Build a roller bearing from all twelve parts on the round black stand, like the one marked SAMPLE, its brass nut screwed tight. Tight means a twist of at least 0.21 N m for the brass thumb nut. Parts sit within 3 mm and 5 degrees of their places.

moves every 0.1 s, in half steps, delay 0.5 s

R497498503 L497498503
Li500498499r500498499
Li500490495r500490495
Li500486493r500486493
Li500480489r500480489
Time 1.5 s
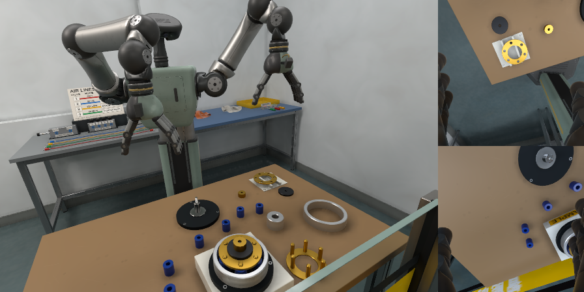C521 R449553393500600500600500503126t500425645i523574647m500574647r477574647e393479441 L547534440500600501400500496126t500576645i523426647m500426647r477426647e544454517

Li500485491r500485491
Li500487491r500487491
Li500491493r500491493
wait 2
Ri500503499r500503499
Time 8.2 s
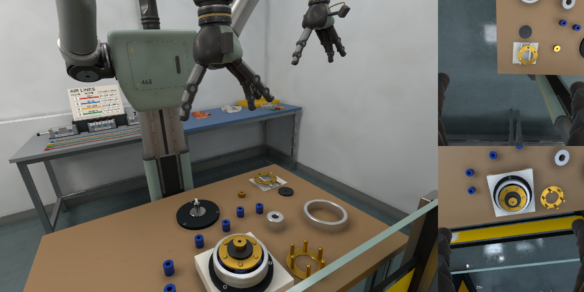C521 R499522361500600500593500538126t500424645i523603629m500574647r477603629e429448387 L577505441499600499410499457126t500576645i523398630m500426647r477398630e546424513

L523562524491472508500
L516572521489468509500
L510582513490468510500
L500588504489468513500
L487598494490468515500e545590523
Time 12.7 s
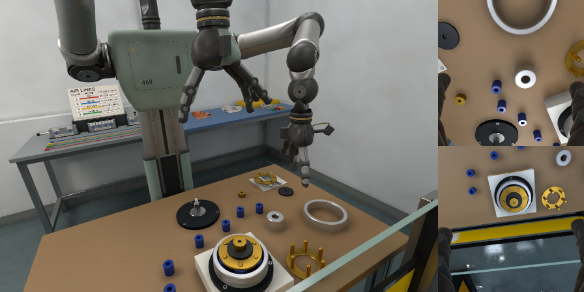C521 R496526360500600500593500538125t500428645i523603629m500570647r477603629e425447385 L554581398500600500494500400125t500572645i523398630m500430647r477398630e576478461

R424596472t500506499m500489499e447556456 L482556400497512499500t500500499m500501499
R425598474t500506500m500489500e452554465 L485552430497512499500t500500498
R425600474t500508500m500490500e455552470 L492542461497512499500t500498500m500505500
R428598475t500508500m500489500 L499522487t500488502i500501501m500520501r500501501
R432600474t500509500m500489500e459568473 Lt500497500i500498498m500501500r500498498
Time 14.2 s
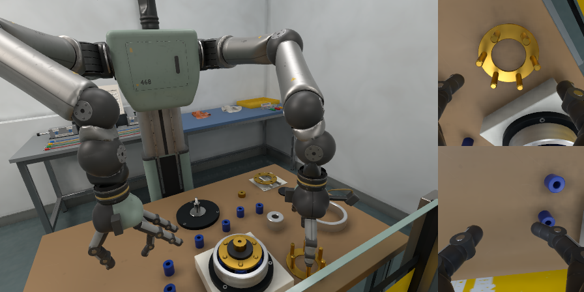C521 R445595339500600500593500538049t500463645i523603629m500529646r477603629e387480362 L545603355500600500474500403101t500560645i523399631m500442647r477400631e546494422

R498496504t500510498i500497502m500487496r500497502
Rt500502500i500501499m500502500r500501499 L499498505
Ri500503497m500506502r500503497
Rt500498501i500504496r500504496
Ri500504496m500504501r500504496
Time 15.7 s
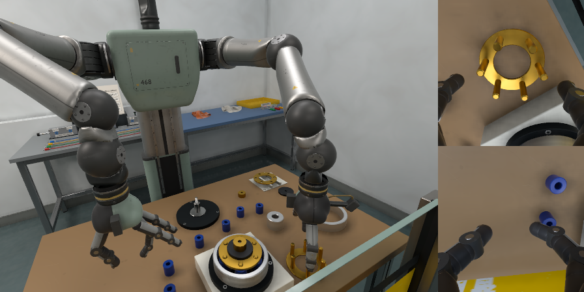C521 R445595339500600499593500538040t500470645i523603629m500528647r477603629e387480362 L547610356500600500474500403102t500561645i523400631m500441647r477400631e545498422

Lt500490500m500511500
Lt500493500m500505500
Lt500504500m500502500
Lt500500501i500499499m500508500r500499499
Lt500495501i500502502m500514500r500502502
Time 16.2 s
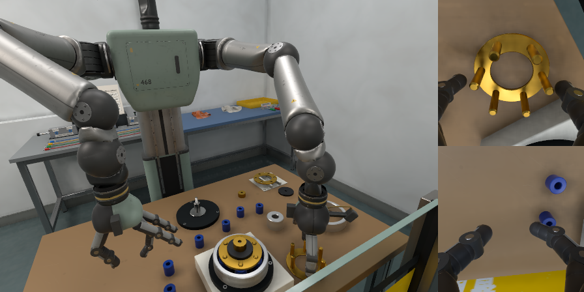C521 R445595340500600499593500538040t500470645i523603629m500528647r477603629e387480362 L547615356500600500474500403089t500555645i523400632m500448647r477400632e544502421

Lt500492501i500505504m500516500r500505504
Lt500490500i500506505m500518499r500506505
Lt500488500i500506505r500506505
L499486503i500506504r500506504
L498464504
L486440512500506500500
L466418529500516500500
L441414545500524500500
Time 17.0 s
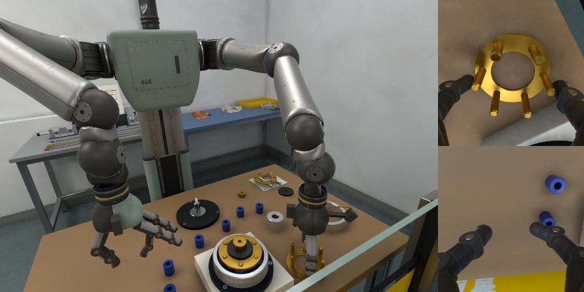C521 R445595340500600499593500538040t500470645i523603629m500528647r477603629e387480362 L547615356500600500474500403083t500554645i523406636m500453647r477406636e544502421

L423420558500528500500
L412442567500530500500
L401462573500532500500
L396480576503532501500
L396486576503530501500
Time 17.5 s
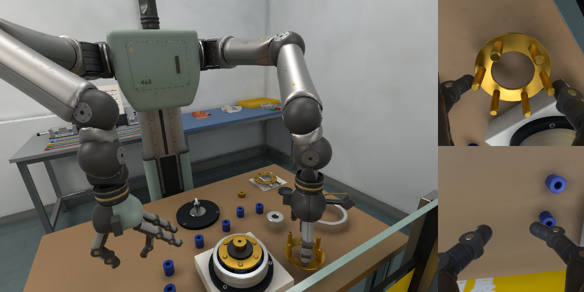C521 R445595339500600499593500538040t500470645i523603629m500528647r477603629e387480362 L542602359500600500466500406082t500554645i523415643m500453647r477415643e551489426

L396488576500530500500
L396488576500532500500e478488482
L396486576503532501500e466490473
L395486578503530501500e459492468
L395494578500530500500e451498463
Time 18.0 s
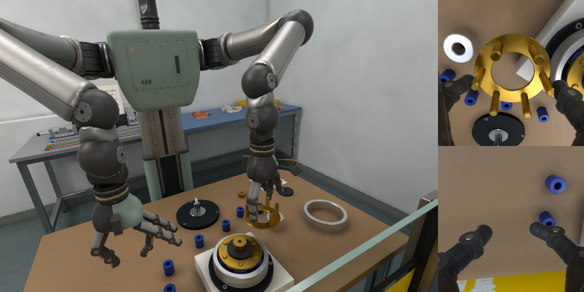C521 R445595340500600499593500538040t500470645i523603629m500528647r477603629e387480362 L517591378500600500441500419082t500554645i523415643m500453647r477415643e555481431

L398506575500532500500e440508456
L417534561501528502500e444530458
L453568534501518502500e459552468
L481582515500510500500
L497568506
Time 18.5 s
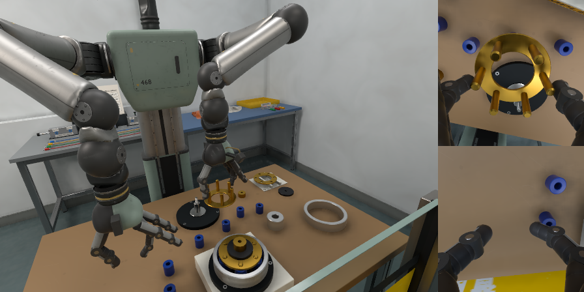C521 R445595340500600499593500538040t500470645i523603629m500528647r477603629e387480362 L489588399500600500420500439082t500554645i523415643m500453647r477415643e546478424

L504538502
L502516503
hold
hold
hold
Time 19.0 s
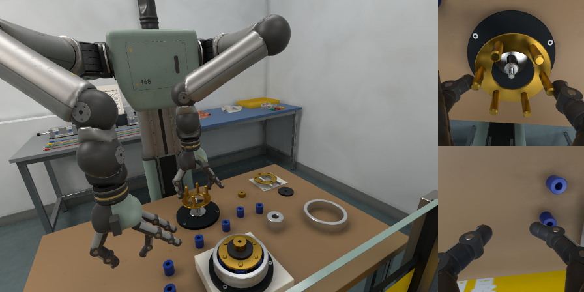C521 R445595339500600499593500538040t500470645i523603629m500528647r477603629e387480362 L474602409500600500410500455082t500554645i523415643m500453647r477415643e535490416

hold
hold
L503496501
hold
L501496502
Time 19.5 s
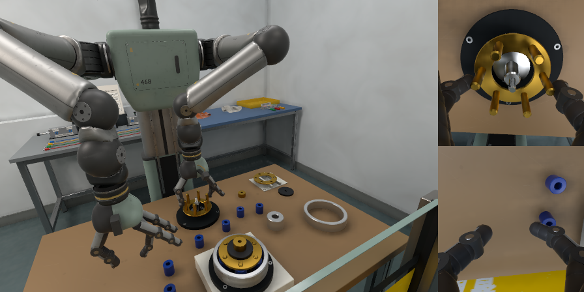C521 R445595340500600499593500538040t500470645i523603629m500528647r477603629e387480362 L474606410500600500411500455082t500554645i523415643m500453647r477415643e535492416

hold
hold
L499512505500498500500
L498526508500496500500
L500524507
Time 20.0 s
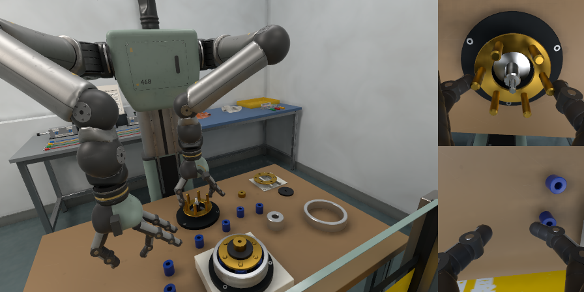C521 R445595339500600499593500538040t500470645i523603629m500528647r477603629e387480362 L475606409500600500411500455082t500554645i523415643m500453647r477415643e535492416

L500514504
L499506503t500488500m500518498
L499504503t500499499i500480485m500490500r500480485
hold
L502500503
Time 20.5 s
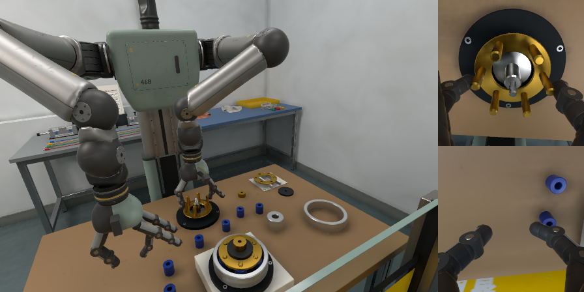C521 R445595339500600499593500538040t500470645i523603629m500528647r477603629e387480362 L474610410500600500411500454082t500554645i523415643m500453647r477415643e535495415

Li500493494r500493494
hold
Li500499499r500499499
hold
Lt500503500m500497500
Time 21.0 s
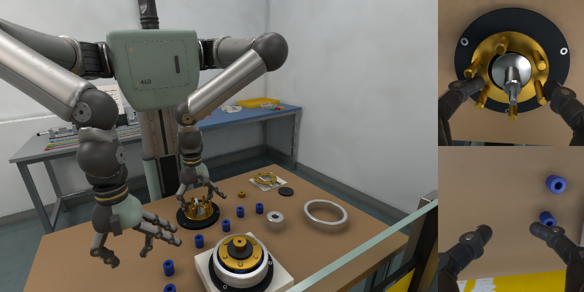C521 R445595339500600499593500538040t500470645i523603629m500528647r477603629e387480362 L474611410500600500411500454069t500546645i523401632m500458646r477401632e534496415

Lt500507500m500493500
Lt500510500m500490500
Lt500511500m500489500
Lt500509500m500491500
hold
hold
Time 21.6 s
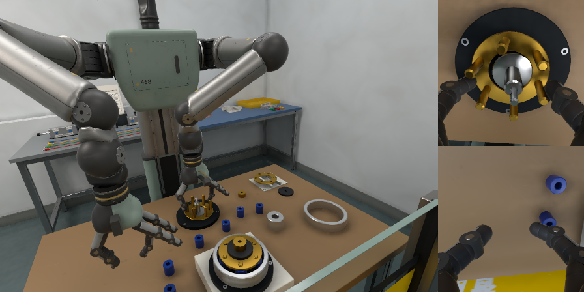C521 R445595339500600499593500538040t500470645i523603629m500528647r477603629e387480362 L474611410500600500411500454078t500549645i523397629m500453646r477397629e534496415

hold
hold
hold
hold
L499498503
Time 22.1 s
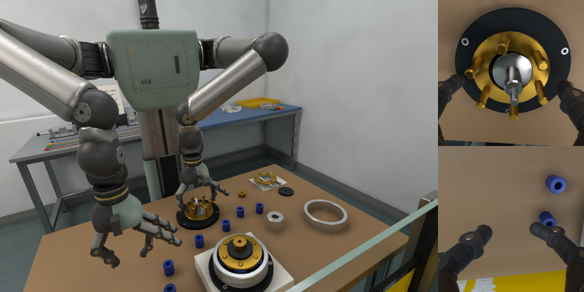C521 R445595339500600499593500538040t500470645i523603629m500528647r477603629e387480362 L474611410500600500411500454100t500559645i523397629m500441646r477397629e535496415

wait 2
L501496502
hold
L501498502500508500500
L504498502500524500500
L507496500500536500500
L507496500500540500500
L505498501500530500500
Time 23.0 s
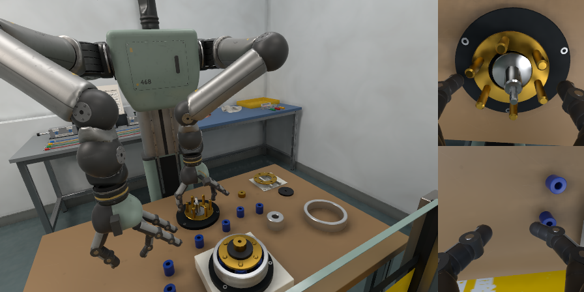C521 R445595339500600499593500538040t500470645i523603629m500528647r477603629e387480362 L474611410500600500411500454101t500560645i523397629m500441646r477397629e535496415

L504498502500514500500
L501498502
hold
hold
Lt500495500m500504500
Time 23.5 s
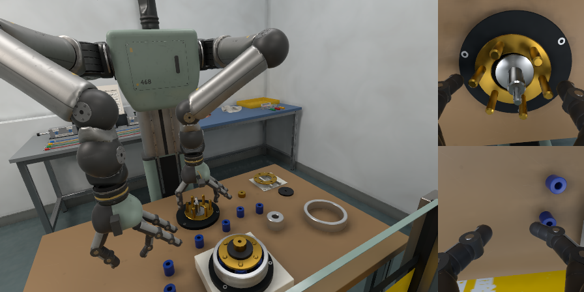C521 R445595339500600499593500538040t500470645i523603629m500528647r477603629e387480362 L476611410500600500402500480101t500560645i523397629m500441646r477397629e535493415

Lt500491500m500508500
Lt500488500m500511500
Lm500511500
Lt500505500m500506500
Lt500504500i500501500r500501500
Lt500498501i500503502m500509501r500503502
L499500503t500492501i500506505m500515500r500506505
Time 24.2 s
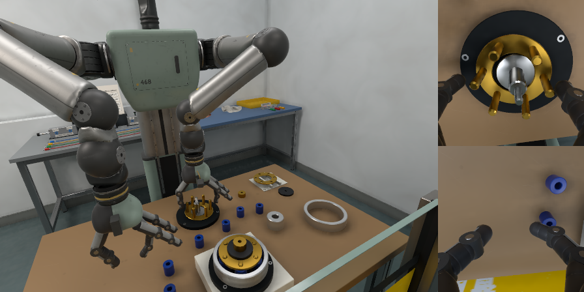C521 R445595339500600499593500538040t500470645i523603629m500528647r477603629e387480362 L476611410500600500402500481090t500555645i523397629m500446646r477397629e535493415

Lt500491501i500506505m500515500r500506505
Lt500488500i500506505m500518499r500506505
Lt500488500i500506505r500506505
Li500507505r500507505
Li500507504r500507504
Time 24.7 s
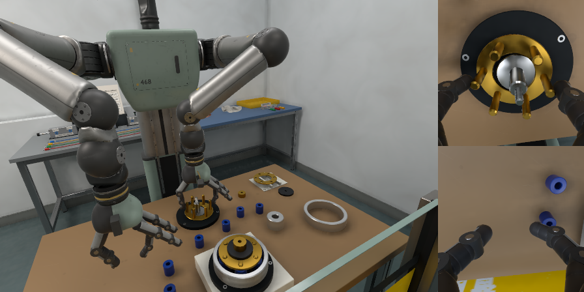C521 R445595339500600499593500538040t500470645i523603629m500528647r477603629e387480362 L476611410500600500402500481084t500555645i523399630m500453647r477399630e535493415

Li500507504r500507504
Li500507504r500507504
Li500507504r500507504
Li500507504r500507504
hold
